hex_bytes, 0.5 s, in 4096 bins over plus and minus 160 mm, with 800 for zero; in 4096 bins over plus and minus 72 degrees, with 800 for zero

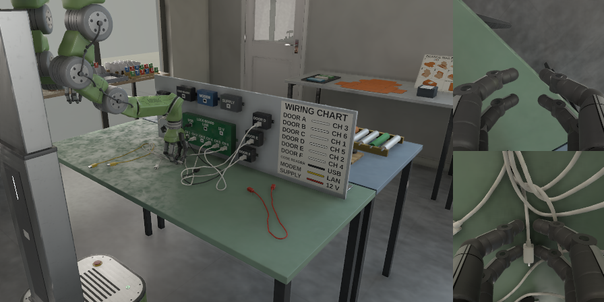R -224 650 1516, 0 100 0, 67 0 74, 10, tips 19 -12 147, 18 13 147, -18 14 147, -18 -15 147. L -797 480 1908, 1 100 0, -6 0 100, 24, tips 19 20 147, 18 -20 147, -18 -20 147, -18 21 147. Base. Camera 665, 0 37 93, 100 0 0

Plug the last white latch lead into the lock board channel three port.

800800800800800800FFF80085E8018007AA8038008298038007EE802800800800800800800CF3800800800800800800800800800800800800800800800
